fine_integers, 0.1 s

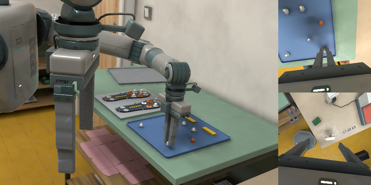R 394 -457 320, 0 0 -100, 0 -100 0, 128. L 600 85 36, 0 1 -100, 58 -82 -1, 15. Base. Camera 503 -921 595, -2 93 -36, 100 5 7
39380,-45656,32039,-31389,-2,36,12800,59972,8532,3581,-29894,-9471,-8,1487,0,0,0

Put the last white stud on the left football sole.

39364,-45662,32036,-31404,-2,24,12800,58612,13458,6110,-29883,-9456,35,0,-7,7,-2
